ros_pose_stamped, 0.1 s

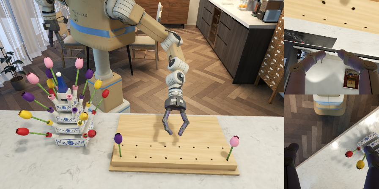R 282 37 340, 0 0 -100, 0 100 0, 126, tips 0 -74 146, 0 74 147. L 191 739 150, 65 53 -55, -71 68 -20, 23, tips 0 20 146, 0 -19 147. Base. Camera 678 1019 714, -59 -57 -57, -69 73 0
right_pose: {position: {x: 0.2820, y: 0.0371, z: 0.3403}, orientation: {x: 0.000, y: -1.000, z: 0.001, w: 0.001}}
right_gripper: {position: 0.1261}
right_thumb: {thumb_x: 0.0000, thumb_y: -0.0744, thumb_z: 0.1461}
right_index: {index_x: 0.0000, index_y: 0.0736, index_z: 0.1467}
left_pose: {position: {x: 0.1915, y: 0.7388, z: 0.1497}, orientation: {x: -0.389, y: 0.788, z: 0.104, w: 0.465}}
left_gripper: {position: 0.0228}
left_thumb: {thumb_x: 0.0000, thumb_y: 0.0200, thumb_z: 0.1460}
left_index: {index_x: 0.0000, index_y: -0.0194, index_z: 0.1467}
base: {forward: 0.0000, left: 0.0000, turn_left: 0.000}

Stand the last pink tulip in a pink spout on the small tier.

right_pose: {position: {x: 0.2820, y: 0.0370, z: 0.3403}, orientation: {x: 0.000, y: -1.000, z: 0.001, w: 0.000}}
left_pose: {position: {x: 0.1610, y: 0.7865, z: 0.1398}, orientation: {x: -0.428, y: 0.766, z: 0.166, w: 0.451}}
left_gripper: {position: 0.0225}
left_thumb: {thumb_x: 0.0000, thumb_y: 0.0206, thumb_z: 0.1457}
left_index: {index_x: 0.0000, index_y: -0.0196, index_z: 0.1468}
base: {forward: -0.0001, left: 0.0000, turn_left: 0.000}
